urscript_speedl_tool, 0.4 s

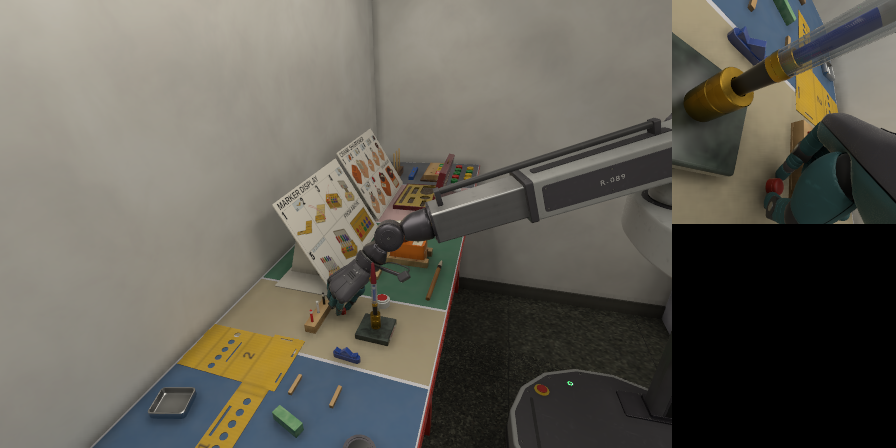R -35 597 744, -23 92 32, -78 2 -62, 2, tips 15 33 122, 16 62 122, 7 36 87, -9 31 78, -18 32 70. Base. Camera 1413, -4 43 90, 100 9 0

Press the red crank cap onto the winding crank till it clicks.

speedl(in_tool([0.000, 0.000, 0.000, 0.00, 0.00, 0.00]), a=5)
rq_move(255)
set_thumb([0.002, 0.021, -0.008])
set_index([0.000, -0.007, -0.001])
set_middle([0.000, -0.003, -0.006])
set_ring([0.000, 0.000, -0.005])
set_little([0.003, -0.003, -0.007])
set_base([0.000, 0.000, 0.000])
